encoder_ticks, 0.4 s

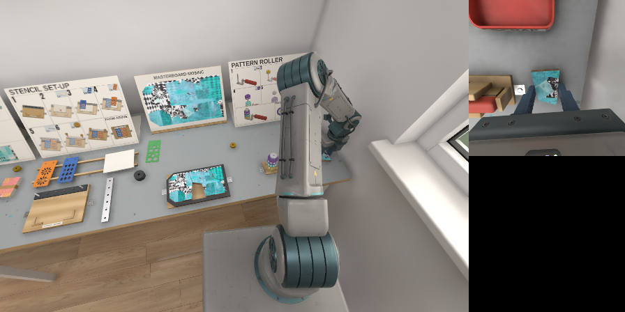R joints 5 61 -44 98 57 46 91, 490 -310 823, 0 0 -100, 20 -98 0, 42. Torso joints 563. Base. Camera -4 143 1564, 58 -6 -82, -10 -99 0
2108,2741,1548,3168,2701,2574,3082,42,563,0,0,2048

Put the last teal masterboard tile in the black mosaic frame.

2047,2644,1475,3203,2629,2639,3082,41,562,0,0,2048
